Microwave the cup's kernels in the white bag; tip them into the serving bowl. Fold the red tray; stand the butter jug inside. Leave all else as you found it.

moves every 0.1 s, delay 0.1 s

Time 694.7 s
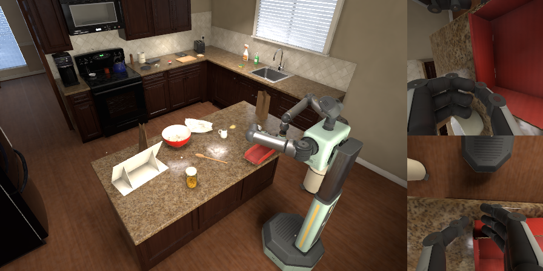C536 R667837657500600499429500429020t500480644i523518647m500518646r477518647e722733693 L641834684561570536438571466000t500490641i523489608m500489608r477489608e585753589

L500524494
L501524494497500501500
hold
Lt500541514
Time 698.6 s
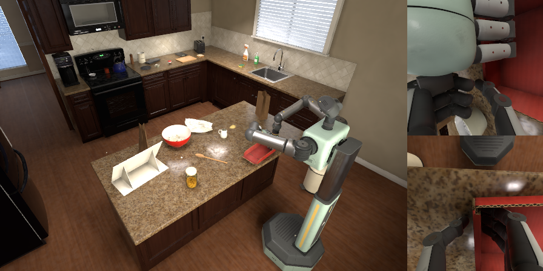C536 R656844670500600500428500430020t500480644i523518647m500518646r477519646e716737692 L642830685561571535438570466001t500507649i523489608m500489608r477489608e584750589

L500495498t500515503
L500496497t500511502
Lt500506501
Lt500502500
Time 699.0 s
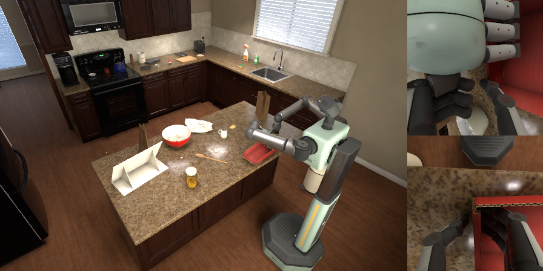C536 R656845670500600500428500430020t500480644i523519647m500518646r477519646e716737692 L642828685561571534438570465011t500517651i523489608m500489608r477489608e585748589

Lt500498499
Lt500497499
L500501499t500494498
Lt500494498
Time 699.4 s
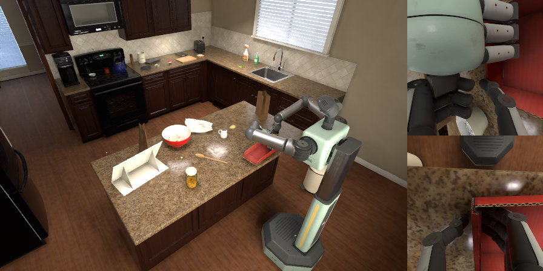C536 R656844670500600500428500430021t500480644i523519647m500518646r477519646e716737692 L642828684561572534438570465009t500516650i523489608m500489608r477489608e584748589

Lt500493498
Rt500499500i500498500r500499500 L501498499t500489496
R501501499i500495500r500496500 L501496499t500489497
R501502499i500498500 L501494499t500492497
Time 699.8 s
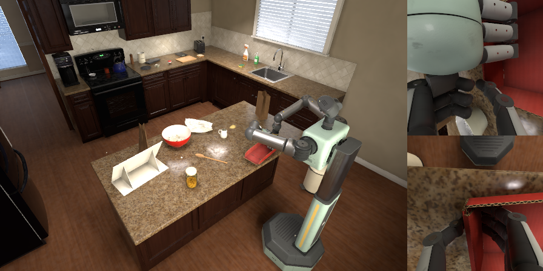C536 R656845670500600500428500430021t500480645i523519647m500519646r477519646e716737692 L642828684561572534438570465003t500510648i523489608m500489608r477489608e584748589

Ri500499500r500501500
Rt500510497i500495499m500495499r500497499 L500498500
Rt500521491i500490496m500489496r500492496
Rt500527487i500485494m500486495r500486495 Lt500499500
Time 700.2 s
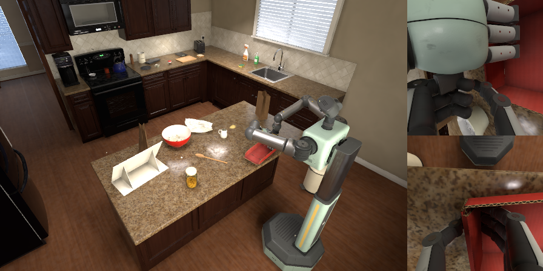C536 R656845670500600500428500430020t500480644i523517647m500518646r477517646e716737692 L642827684561572534438570465000t500501645i523489608m500489608r477489608e584747589

hold
Rt500517492i500489497m500490497r500489497
Rm500489497
Ri500488496m500489496
Rt500519491m500489496r500489496
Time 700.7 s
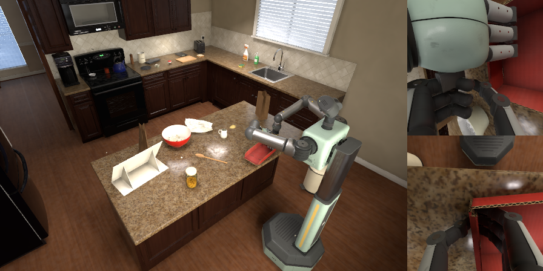C536 R656845670500600500428500430004t500489642i523510645m500511645r477511645e717737692 L642827685561572534438570465000t500500645i523489608m500489608r477489608e584747589

hold
L501500499
L501505498
L500510498
L499511498
L499510497
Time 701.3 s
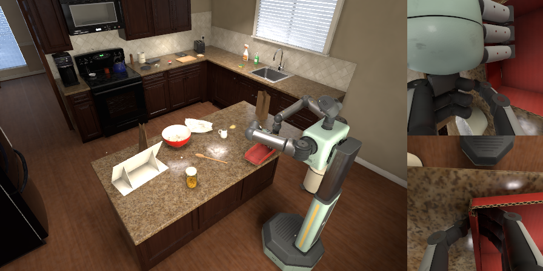C536 R656845670500600500428500430004t500489642i523510645m500511645r477511645e716737692 L642829684561572534438570465000t500500645i523489608m500489608r477489608e584749589

L499511497
L499511497500500501500
L499513496
L499515496t500506503
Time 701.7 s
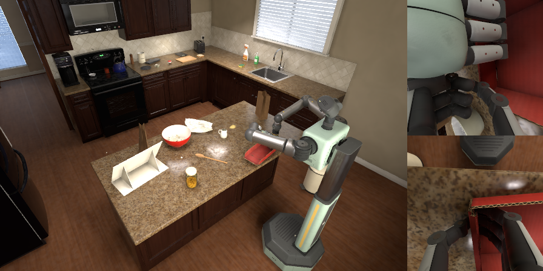C536 R656845670500600500428500430004t500489642i523510645m500511645r477511645e716737692 L641833684561572534437570465000t500494642i523489608m500489608r477489608e585751589

L500513496t500507504
L501511497t500511507
Lt500514508
Lt500516509
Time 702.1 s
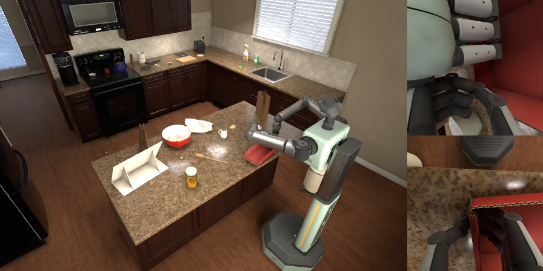C536 R656845670500600500428500430004t500489642i523510645m500511645r477511645e716737692 L640835683561572535437570466000t500487637i523489608m500489608r477489608e584752588

Lt500519510
L502511497t500521511
Ri500488495m500488495r500488495 L501515497t500523512
L501518497t500525512
L501520497t500527513
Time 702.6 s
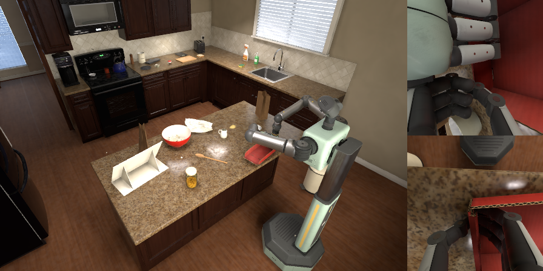C536 R656845670500600500428500430004t500489643i523510645m500510645r477511645e716737692 L640835683561571535437570466000t500485637i523489608m500489608r477489608e584753588

L502519497t500531515
Lt500533516
Lt500536517
Lt500538517
Rt500518491i500489496m500489495r500489496 Lt500541518
Rt500515492i500490496m500491496r500491496 Lt500543518
Rt500514494i500491497r500492497 Lt500544518
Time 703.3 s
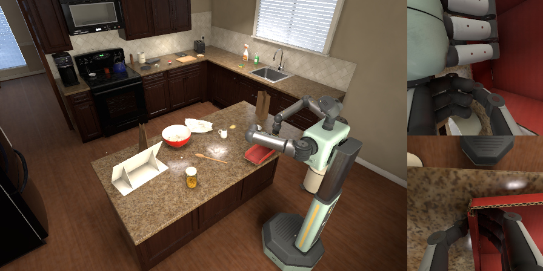C536 R656845670500600500428500430004t500489643i523510645m500510645r477510645e716737692 L640836683561571536438571467000t500484635i523489608m500489608r477489608e585753588

Rt500513495i500492497m500492497 Lt500545517
Rt500512495i500493497m500493497r500493497 Lt500544517
Rt500511495 Lt500544517
Rr500494497
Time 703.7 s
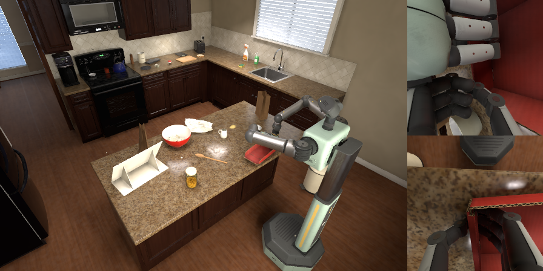C536 R656845670500600500428500430004t500488643i523510645m500510645r477510645e716737692 L640835683561571536438571467000t500486637i523489608m500489608r477489608e585753588

Lt500544516
hold
Rt500510496i500494498m500494498r500494498 Lt500544515
hold
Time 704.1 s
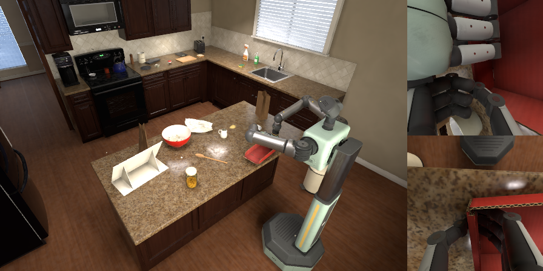C536 R656845670500600500428500430004t500488643i523510645m500510645r477511645e716737692 L640835683561571536438571467000t500487639i523489608m500489608r477489608e585753588

Rt500509496i500495498
Rt500508497i500496499m500495498r500495498 L500520495
Rt500506498m500496498r500496499 L498520494
Rt500505498i500497499 L498520494t500544515
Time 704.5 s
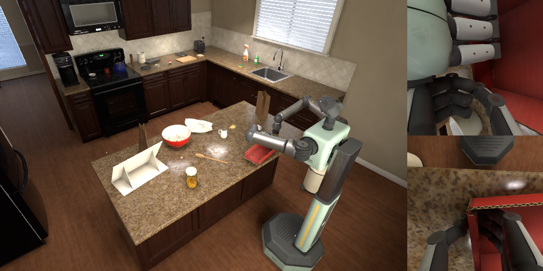C536 R656845670500600500428500430005t500488643i523510646m500510645r477511645e716737692 L640835683561571536438571467000t500487639i523489608m500489608r477489608e584753588

Rm500496498r500497498
Rt500504499 L498520494t500544515
hold
Ri500497499m500496498r500497499
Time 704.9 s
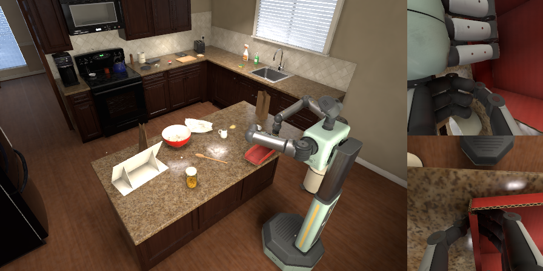C536 R656845670500600500428500430005t500488643i523511646m500511645r477511646e716737692 L640835683561571536438571467000t500488640i523489608m500489608r477489608e584753588

hold
Rt500503499i500498499m500498499r500498499 L499520495t500543514
Rt500501500i500499500m500499500r500499500 L500514496
Rt500499500i500501500m500501500r500501500 L502508498
L502503499
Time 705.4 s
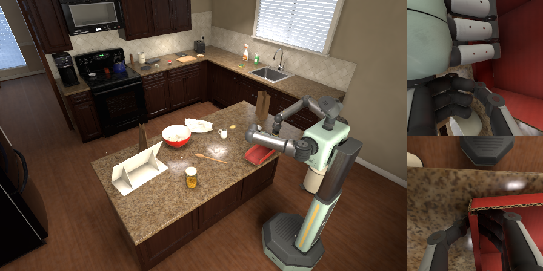C536 R656845670500600500428500430006t500487644i523511646m500511645r477511645e716737692 L640834683561571535437571467000t500491642i523489608m500489608r477489608e584753588

Rt500499500i500501500m500501500r500501500 L502499499t500539510
Rt500499500i500502500m500501500r500502500 L501496499e501494504
Rt500497500i500504500m500504500r500504500 L500493499e501493502
Rt500493500i500510500m500509500r500509500 L499490498t500526504e500492501
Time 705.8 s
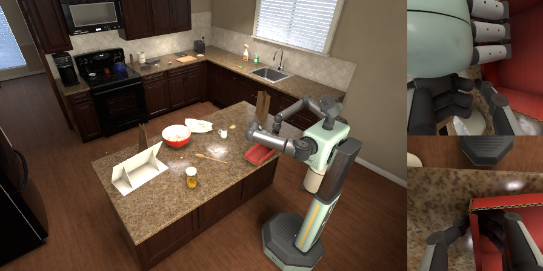C536 R656845670500600500428500430009t500486644i523512645m500512645r477512645e716737692 L642830684561571534437570466001t500508650i523489608m500489608r477489608e584750589

Rt500489501i500516501m500514501r500515501 L497487496t500519502
Rt500487501i500519501m500518501r500518501 L488488488t500514501
R500498498i500516501m500516501r500516501 L478490479t500504500
R500483498i500512501m500512501r500513501 L474492474t500484496
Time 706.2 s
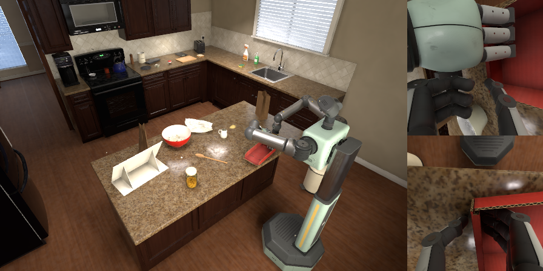C536 R656845670500600500428500430029t500477645i523524646m500524646r477524645e716737692 L639826682560572534437569465022t500529654i523489608m500489608r477489608e582746586

R499465499i500502501m500503501r500503501 L476492472500499500500t500474493
R500457500i500496500m500496500r500495500 L483492469500498500500t500476493
R500459499500502500500i500494500m500494500r500493500e504475497 L489493465499497500500t500484495e486493467
R496475498497514500500i500495500 L494495464499496500500t500490496
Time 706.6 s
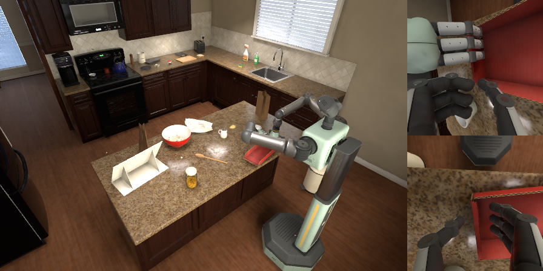C536 R655833670500600500428500430044t500471645i523533647m500533647r477533647e719730692 L629822671560572536438569464003t500510649i523489608m500489608r477489608e575744573

R492491498493527499500 L497495464500496500500
R490498499491533499500 L498496463499496500500
R490499499492535500500 L498495463499495501500
R490499498492535500500 L499495463499495501500t500499500
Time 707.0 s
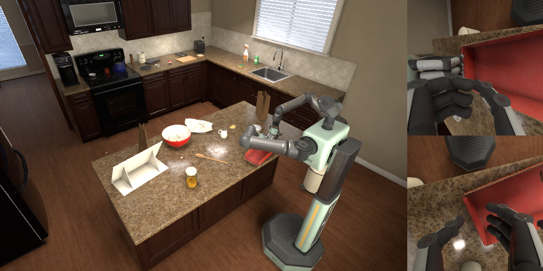C536 R652826669499600491409496458040t500471645i523528647m500528647r477528646e720729692 L627820655557572539440569459000t500501645i523489608m500489608r477489608e569742557

R491498497492534500500e505511503 L500495462500496500500
R492498497492533501500e509512504 L499495463500496500500
R491498498492534501500e510513504 L498495463499495501500
R491499498492534500500 L499495463499495501500
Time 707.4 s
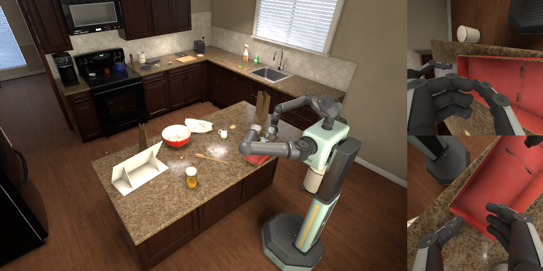C536 R648825668492598481401493509040t500471645i523528647m500528646r477528646e724734694 L626818639553573543443568455000t500500645i523489608m500489608r477489608e567742539

R490499498492534500500 L499495463499495500500
R490499497492534501500 L499495463499495500500e506498460
R492498497492532501500 L499495465499496500500
R496498498495520500500 L500497479
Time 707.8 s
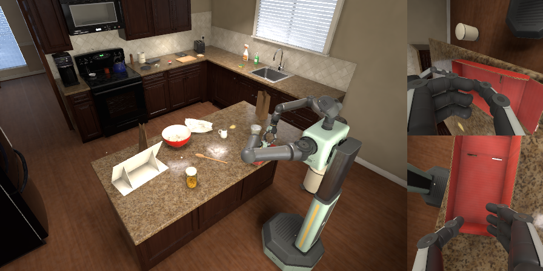C536 R642825668480595477419498558039t500471645i523528647m500528646r477528646e729741696 L624816622549574546446567449000t500500645i523489608m500489608r477489608e568741520

L501499493
L501500500500500500500
hold
hold
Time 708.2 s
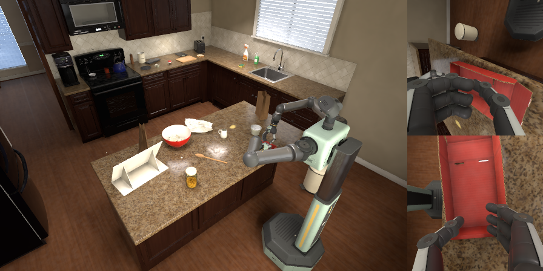C536 R641824667476594476430501571039t500471645i523528647m500528646r477528646e730743696 L624815617548574547447567448000t500500645i523489608m500489608r477489608e570742513

hold
hold
R502499499
R503499498
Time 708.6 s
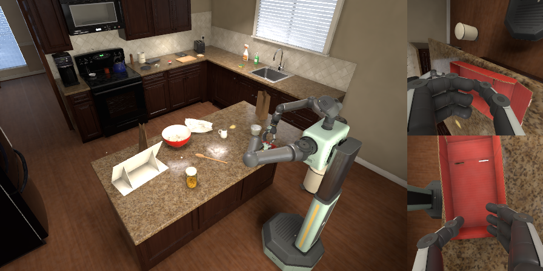C536 R641824667476594476430501571039t500471645i523528647m500528646r477528646e730743696 L624815617548574547447567448000t500500645i523489608m500489608r477489608e570742513

hold
hold
L502499499
hold
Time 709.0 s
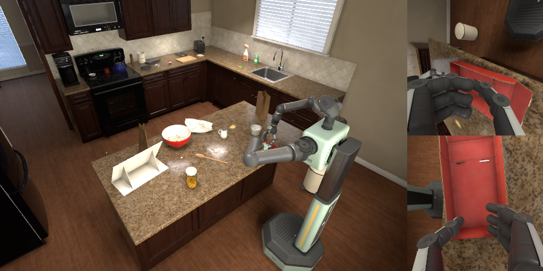C536 R641824667476594476430501571039t500471645i523528647m500528646r477528646e731743696 L624815617548574547447567448000t500500645i523489608m500489608r477489608e570742513

Rt500499500i500501500
Rt500488502i500511502m500511502r500511502
Rt500463500i500537500m500536501r500531501
Rt500441489i500559490m500559490r500552494
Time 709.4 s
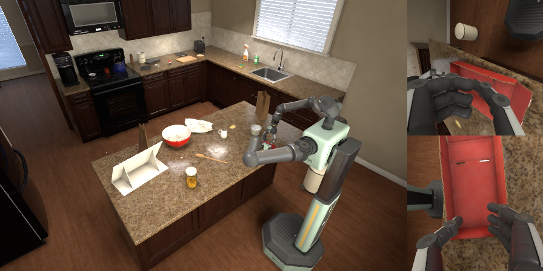C536 R642824667476594476430501571051t500465646i523534648m500534648r477534648e731743696 L624815617548574547447567448000t500500645i523489608m500489608r477489608e570742513

Rt500440480i500558482m500558482r500560482
Rt500456478i500535484m500535484r500541483
Rt500476484i500520487m500521487r500524485
Rm500510493
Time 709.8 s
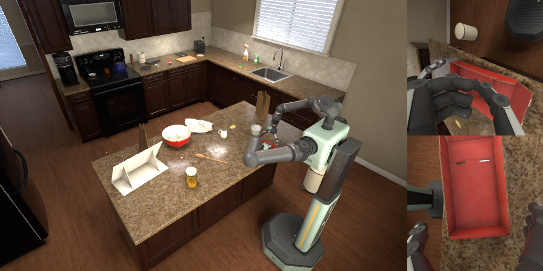C536 R641824667476594476430501571126t500406632i523595634m500595634r477595634e731743696 L624815617548574547447567448000t500500645i523489608m500489608r477489608e570742513

hold
Rr500503498
Lt500506502i500498505m500499505r500499505
Lt500527507i500487525m500487525r500487525
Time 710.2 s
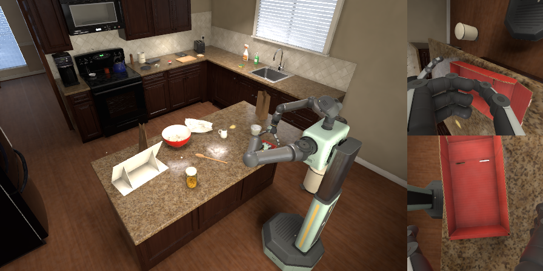C536 R641824667476594476430501571126t500398625i523601629m500602629r477601629e731743696 L624815617548574547447567448000t500500645i523489609m500489609r477489608e570742513

Lt500549507i500461538m500461538r500461538
Lt500562500i500444530m500444530r500444530
Lt500548496i500452512m500452512r500451513
Lt500536492i500473500
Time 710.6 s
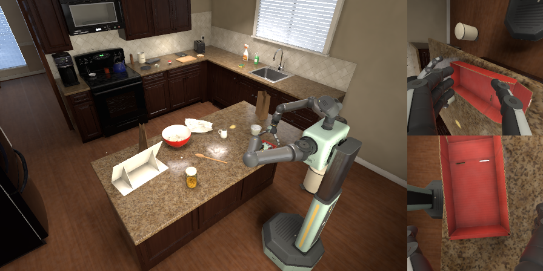C536 R641824667476594476430501571126t500398625i523601629m500602629r477602628e731743696 L624815617548574547447567448088t500549653i523444648m500443648r477444648e570742513

Li500490498m500490498
Li500496499
Lt500503498i500500499m500500499
R501507499 L501501499t500498499i500504500m500504500r500504500
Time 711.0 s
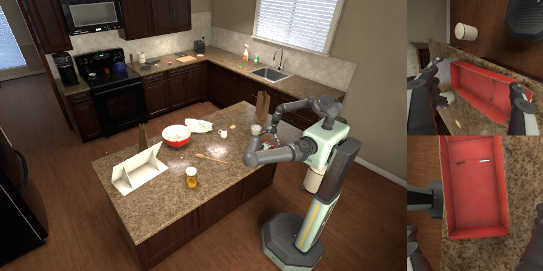C536 R641824667476594476430501571126t500398625i523601629m500602629r477602628e731743696 L624815617548574547447567448126t500574646i523427647m500427647r477426647e570742513

R500518499500500501500 L501504498500500501500t500494499i500508500m500508500r500507500
R500526499 L501505498t500491499i500510500m500510500r500510499
R500527499e495513499 L501505498t500490499i500511500m500510500r500510499
R500526498e496510498 L500505498t500491500i500510500m500510500r500510500
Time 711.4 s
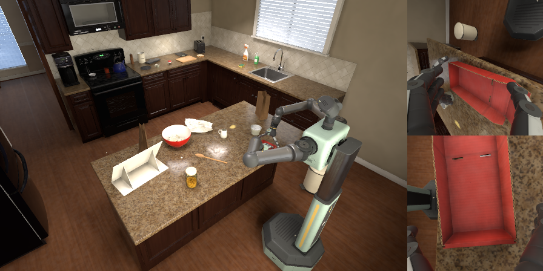C536 R641831666476594476430500571126t500398625i523601629m500602629r477602628e730747696 L624817616548574547447567448115t500568645i523435647m500435647r477434647e570742513

R500526498 L500504498t500492500i500510500m500511500r500510500
R500517499 L501503498t500493500i500511500m500511500r500511500
R501507500 Lt500493500i500511500m500511500r500511500
R502501499 Lt500493499i500512500m500511500r500511500
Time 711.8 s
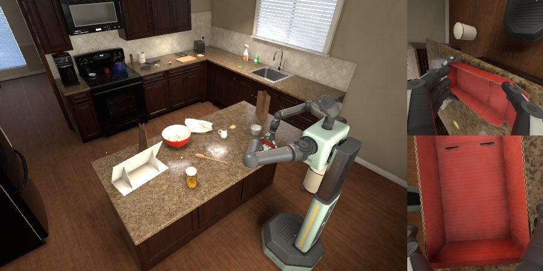C536 R640841666476594476430500571126t500398625i523601629m500602629r477603628e728751695 L624819616548574547447567448090t500558646i523450647m500450647r477449647e570743513

Lt500492499i500512500m500512500r500511500
Lt500491500i500512500m500512500r500512500
Rr500499501 Lt500491500i500511500m500512500r500512500
L501499500t500490500i500510500m500510500r500512500
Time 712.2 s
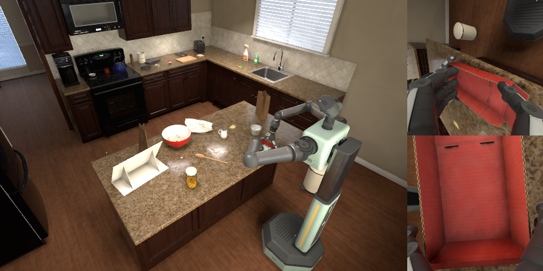C536 R640842666475594477430499571126t500398625i523601629m500602629r477603628e728752695 L624819616548574547447567448068t500549645i523464647m500464647r477462647e570743513

L501499501t500490500i500505500m500505500r500505500
Lt500490500i500504500m500504500r500505500
Rr500498502 Lt500490500
Lt500496500i500501500m500501500r500501500
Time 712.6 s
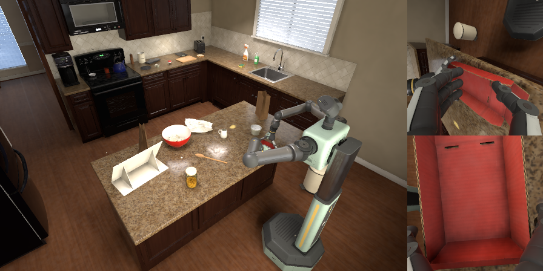C536 R640842666475594477430499571126t500398625i523601629m500602629r477603628e728752695 L624819616548574547447567448050t500538645i523471647m500471647r477471647e570743513

Rr500497502 Lt500492498i500506499m500505499r500506499
Rt500501501i500499501m500499501r500497502 Lt500498500i500501500m500501500r500501500
Rt500504504i500495503m500495503r500499501 L501500499t500495500
Rt500505505i500494504m500494504 L501501499t500493499i500502499m500502499r500502499
Ri500495503 L501501499t500498500i500498500m500498500r500498500
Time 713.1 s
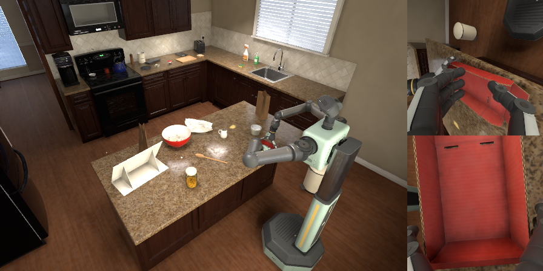C536 R640842666475594477430499571126t500399626i523598631m500599631r477602628e728752695 L624819616548574547447567448040t500531645i523473646m500473647r477473647e570743513

Rt500505505i500495503m500495503 L501501499t500499500i500499500m500498500r500499500
Rt500505504i500495502m500495502 L501501499
Rt500506505i500495503m500496503 L502501498r500499500
Rt500501501i500495504m500496503 L502502498
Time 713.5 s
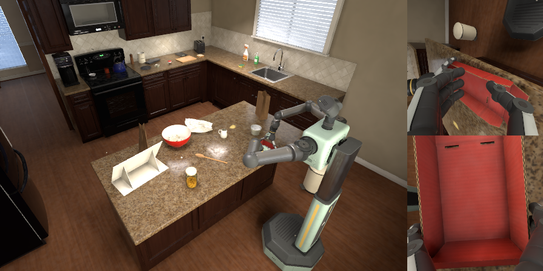C536 R641842666476594476430500571126t500404631i523592635m500593634r477603628e728752695 L623820616548574547447567448039t500529645i523473646m500472646r477473646e570743513

Ri500496503m500495503 L501502499
Ri500495503m500502498 L501501499
Ri500494504 L501501499
L501501499
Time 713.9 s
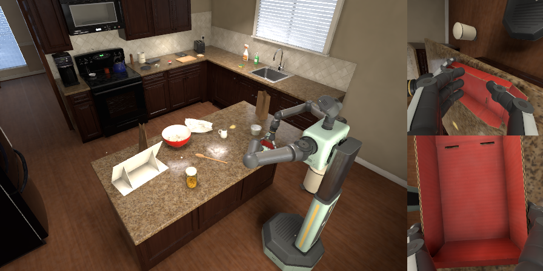C536 R640842666476594476430500571126t500404631i523587638m500592635r477603628e728752695 L623821615548574547447567448039t500529645i523473646m500472646r477472646e570744513

Rt500505503i500501500m500499501r500498501 L501501499
Rt500507505i500499500m500497502r500497502 L501502498499499500500
hold
Rt500504503i500497501 L501501499500500500500
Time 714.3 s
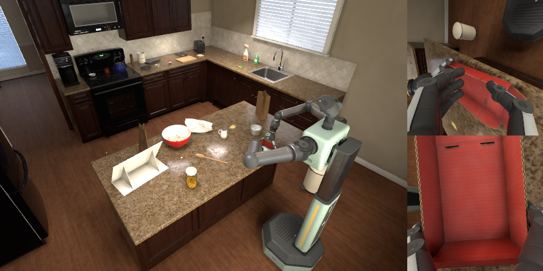C536 R641842666476594476430500571126t500406633i523587639m500593635r477601630e728752695 L623822615548575547447567448039t500529645i523473646m500472646r477472646e570744513

Rt500504502i500496502m500497501r500499501 L501501499
Rr500498501 L501501499
Rt500503502m500498501r500498502
Ri500497502
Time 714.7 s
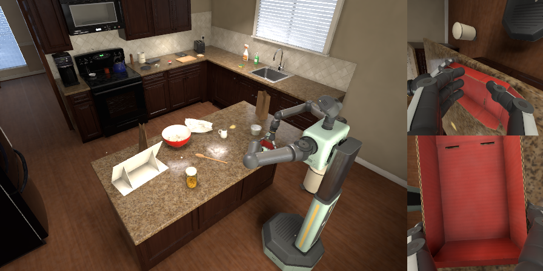C536 R641842666476594476430500571126t500409634i523585639m500589636r477599631e728752695 L623823614548575547447567448039t500529645i523473646m500472646r477472646e570744512

hold
Rr500499501
L502505500
L503518499502500499500
L502528500503500497500
L500530502503500497500
